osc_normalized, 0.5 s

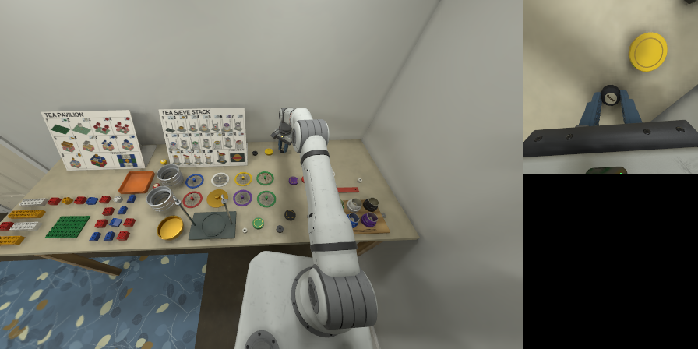R 773 148 23, 0 0 -100, 55 83 0, 29. Base. Head 8 51. Camera -1 161 731, 62 9 -78, 14 -99 0

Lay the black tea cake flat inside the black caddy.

[-0.216, -0.293, 0.367, 0.000, 0.000, 0.000, 0.64, 0.000, 0.000, 0.000, 0.000, 0.000]
